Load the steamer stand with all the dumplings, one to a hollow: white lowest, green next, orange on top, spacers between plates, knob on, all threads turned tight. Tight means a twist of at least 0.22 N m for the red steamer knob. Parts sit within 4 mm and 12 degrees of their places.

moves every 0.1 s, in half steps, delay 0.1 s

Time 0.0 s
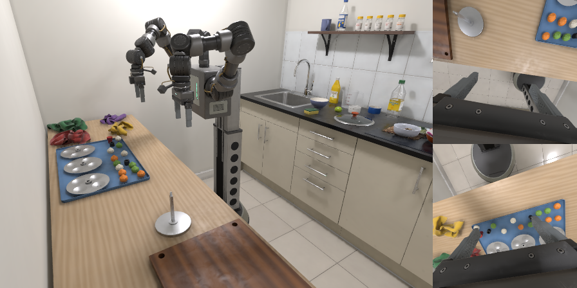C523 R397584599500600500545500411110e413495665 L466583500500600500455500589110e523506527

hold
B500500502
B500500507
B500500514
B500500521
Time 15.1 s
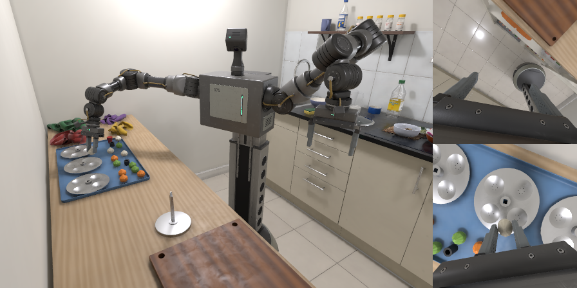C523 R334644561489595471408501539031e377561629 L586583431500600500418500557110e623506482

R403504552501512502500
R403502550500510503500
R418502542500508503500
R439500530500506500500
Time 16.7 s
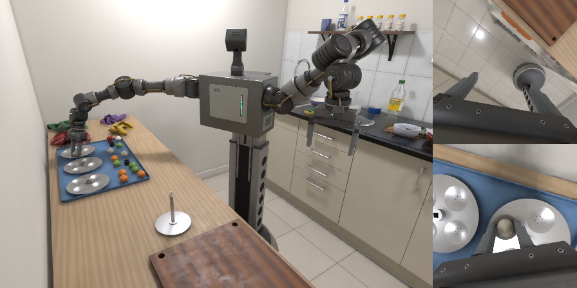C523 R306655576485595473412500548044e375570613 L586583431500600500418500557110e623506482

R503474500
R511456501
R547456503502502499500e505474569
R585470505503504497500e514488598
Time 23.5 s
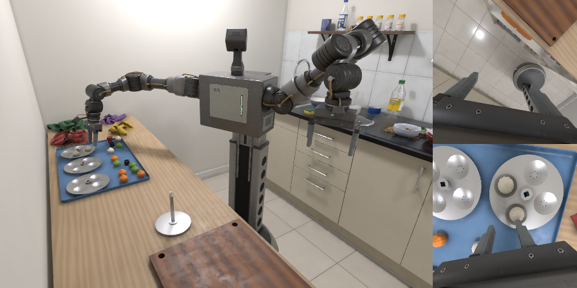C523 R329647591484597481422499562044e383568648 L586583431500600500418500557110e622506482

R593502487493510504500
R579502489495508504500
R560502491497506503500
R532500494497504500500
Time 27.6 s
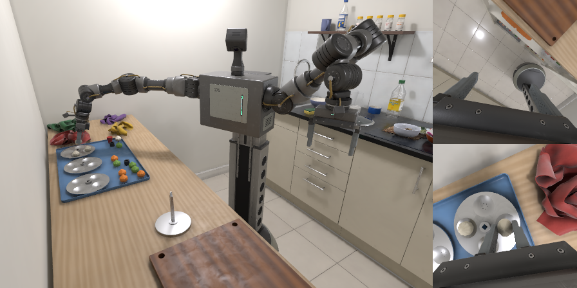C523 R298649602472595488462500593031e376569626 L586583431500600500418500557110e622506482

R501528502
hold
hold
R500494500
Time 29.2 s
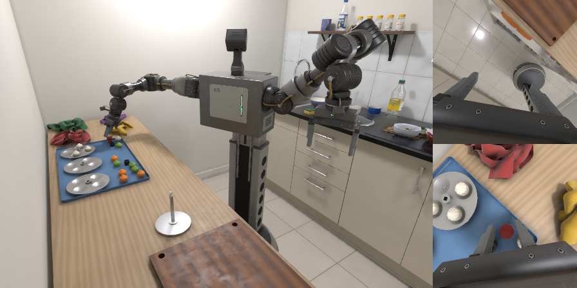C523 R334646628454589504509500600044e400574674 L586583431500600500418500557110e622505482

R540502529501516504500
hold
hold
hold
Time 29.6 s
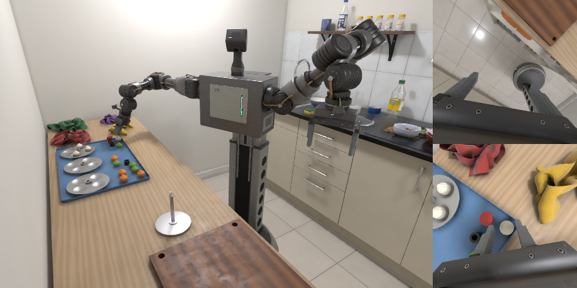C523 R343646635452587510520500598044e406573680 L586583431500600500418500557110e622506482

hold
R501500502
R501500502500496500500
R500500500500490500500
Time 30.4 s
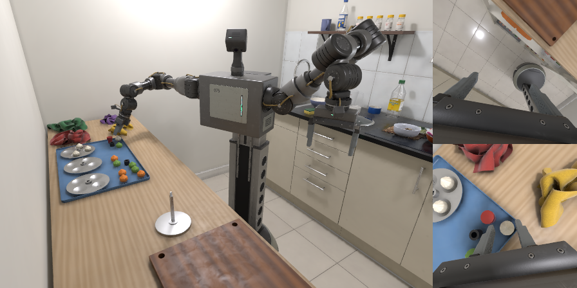C523 R343647635451587504508500600044e409573682 L586583431500600500418500557110e622506482

R499500498500464500500
R499500498500466500500e525510518
R500502497500466500500
R502502499499466498500
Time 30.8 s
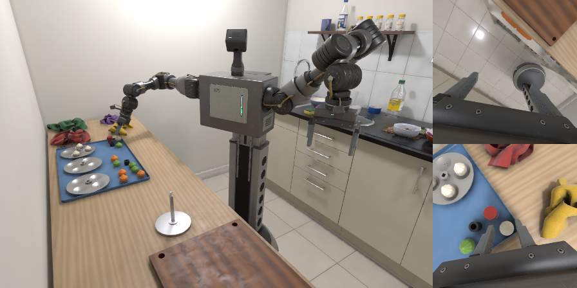C523 R343647635452587492483499598044e415574686 L586583431500600500418500557110e622506482

R502502499499466498500
R500502500498468501500
R502508499498468501500
R502514499500470500500e509510505
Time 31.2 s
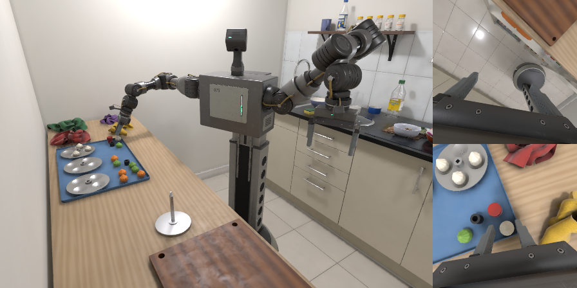C523 R343647634456587480460500591044e418574689 L586583431500600500418500557110e622506482

R501526502500478500497e504512502
R501540502500488500500
R503544500
R500524500
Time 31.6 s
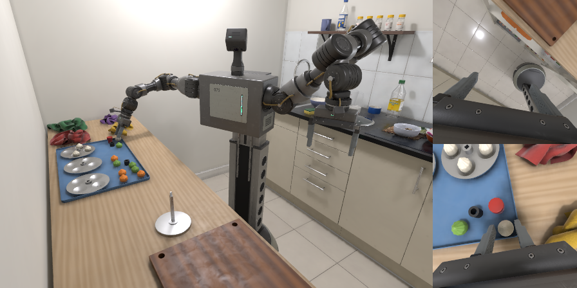C523 R343653634459587473445500584041e419576689 L586583431500600500418500557110e622506482

R500508500
R501506502500500500497
hold
R502506499499500496497
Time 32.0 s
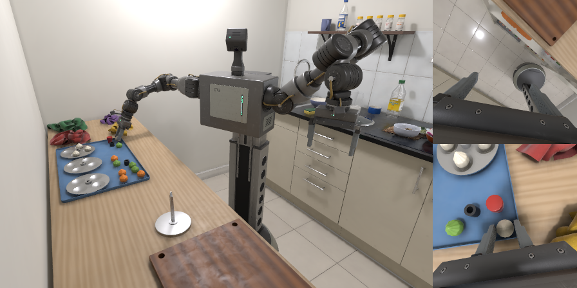C523 R343655634458587474445499583038e419577689 L586583431500600500418500557110e622506482

hold
R503506497500500497497
R503506497499500498500
R502496499
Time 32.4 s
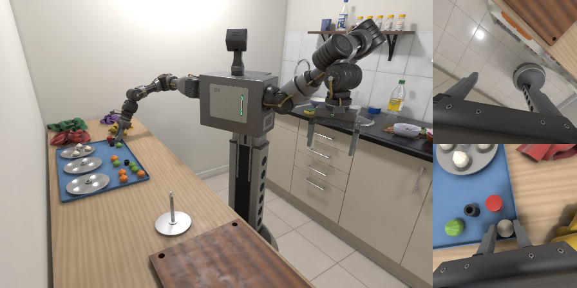C523 R343655635459587474445499583036e418576689 L586583431500600500418500557110e622506482

R502472499
R492448491499502498497
R474438475500504500500e472486482
R450448453500508500500e445490462
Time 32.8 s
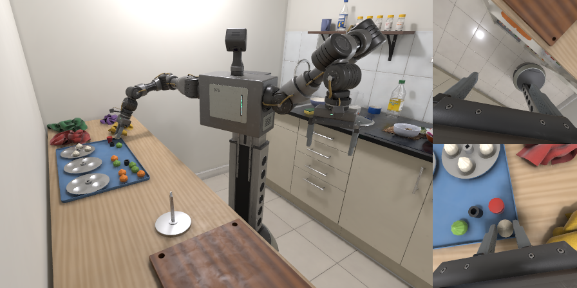C523 R343650634459587473445500584034e419575689 L586583432500600500418500557110e622506482

R429472437500510500497e427494444
R418496427500512500500e417496429
R413504424500514500500
R416504424500514500500
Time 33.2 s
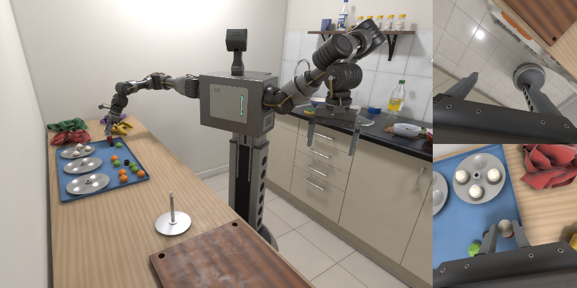C523 R327644620457587476452500588032e400573674 L586583431500600500418500557110e623505482

R416502424500512500497
R416502424501512502500
R415502423501514502500
R416504424500514500500
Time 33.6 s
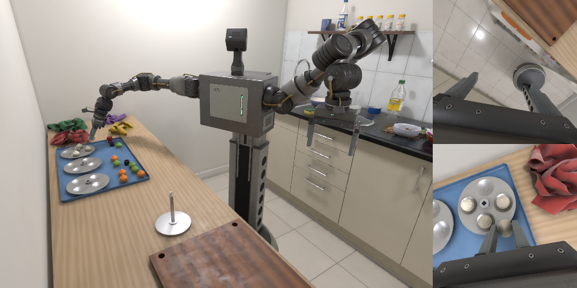C523 R310644605456588481460500592031e385571653 L586583431500600500418500557110e623505482

R416502424500512500500
R421502430501512502500
R436500442501510502500
R454500460500508503500
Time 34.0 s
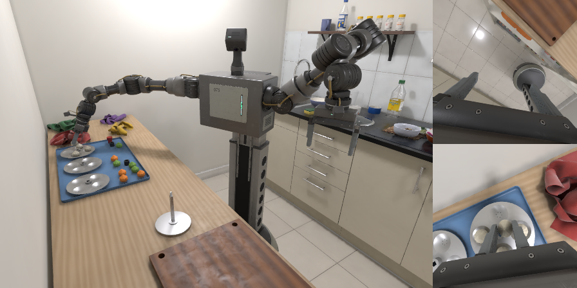C523 R295645591455588484467500594030e378571633 L586583431500600500418500557110e623505482

R477500482
R493500498
hold
hold
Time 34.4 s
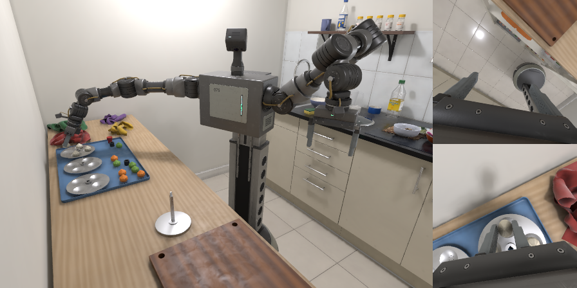C523 R289645586454587486471500596030e375572622 L586583431500600500418500557110e623505482

hold
R499518498
R499538498
R499548498
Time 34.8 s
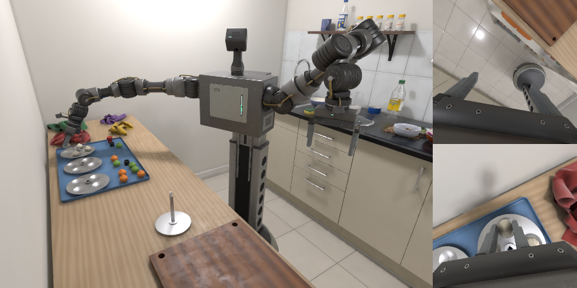C523 R289646586453587486471500596030e375572622 L586583431500600500418500557110e623505482

R497544497500500500514
R499528498
hold
hold
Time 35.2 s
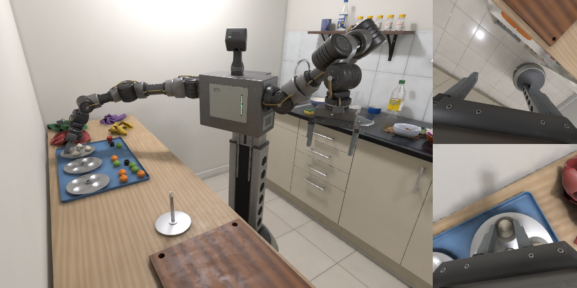C523 R288655585453587486471500596043e375577619 L586583431500600500418500557110e623505482

R501494502500498500500
R501474502500496500500
R506454501500488500497
R521454503500464500500
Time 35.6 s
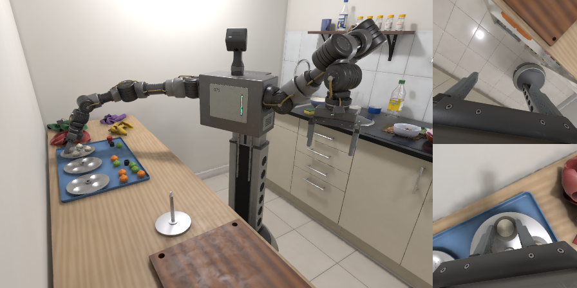C523 R288653586454587485469500595044e375576620 L586583431500600500418500557110e623505482

R538470508500438500500
R545488510498424501497
R546500508497422500500
R539504506497434500500
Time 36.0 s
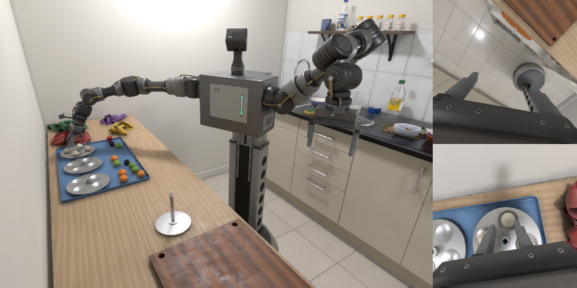C523 R295646587461587469437499578038e377572631 L586583431500600500418500557110e622505482

R529502504497450500500
R518500503500472500500
R508500501500490500500
R503500500500498500497
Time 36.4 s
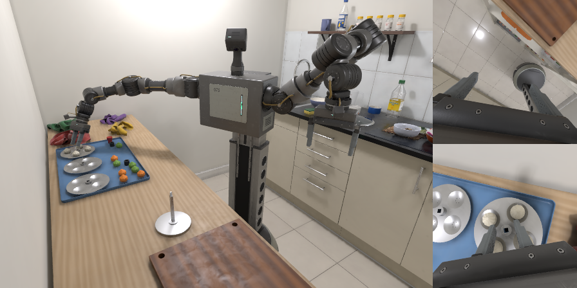C523 R301647588475587457413500550038e378572634 L586583431500600500418500557110e623505482

hold
hold
hold
hold
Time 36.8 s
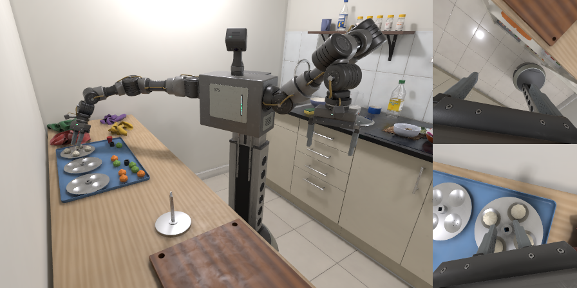C523 R301647588476587456413500549035e378572634 L586583431500600500418500557110e623505482

R500516500
R501532502
R501540502
R500536500
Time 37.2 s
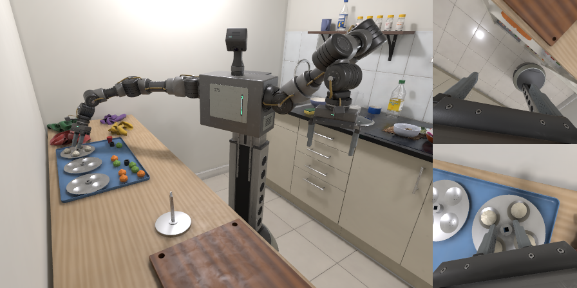C523 R301651588476587457413500549035e378573634 L586583431500600500418500557110e623505482

R500522500
R502508499
hold
R500500500500500500495
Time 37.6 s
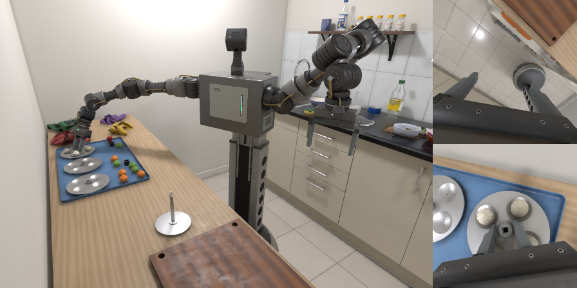C523 R301655588476587457413500549035e378575633 L586583431500600500418500557110e623505482

hold
R500500500
R500500500500500500495
hold
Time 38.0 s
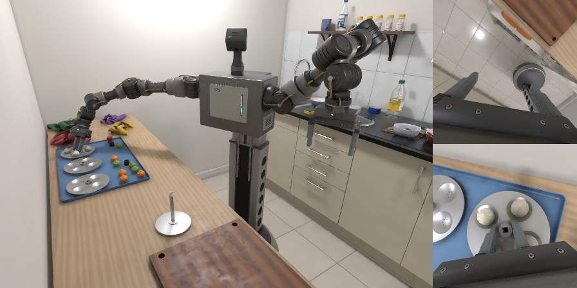C523 R301655588476587457413500549026e378575633 L586583431500600500418500557110e623505482

R500500500500500500495
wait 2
R500498500
R500488500
R500472500e501478507
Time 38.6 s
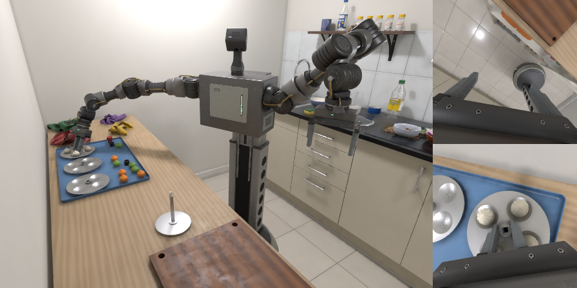C523 R301655588476587457413500549026e378575633 L586583431500600500418500557110e623505482

R503446497
R510426494500498500500
R531432474500494500500
R551450452500490500500
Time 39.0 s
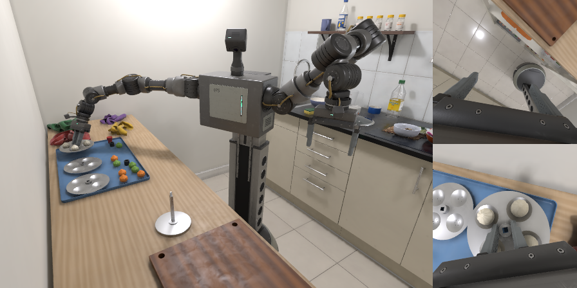C523 R302644587476587457412500548026e378570635 L586583431500600500418500557110e622506482

R564470439500488500500
R569480432499486498500
R570484434499486498500
R571484433498486501500
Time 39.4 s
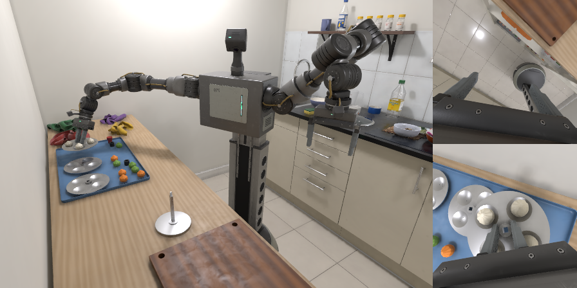C523 R315638574480587455409500540026e380568640 L586583431500600500418500557110e622506482

R570482434498486501500
R570482434500486500500
R570484434499488498500
R571484433499488498500
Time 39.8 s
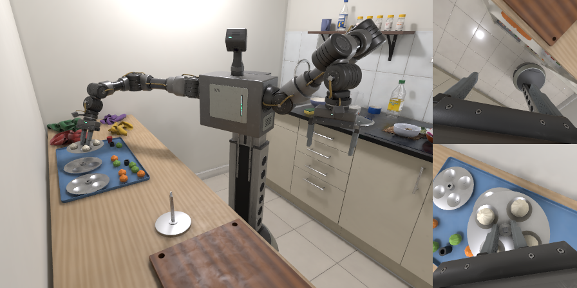C523 R330635560484587453405499531026e380567641 L586583431500600500418500557110e622506482

R570484434500486500500
R570482434500486500500e493484472
R570482434500486500500
R568482435500486500500
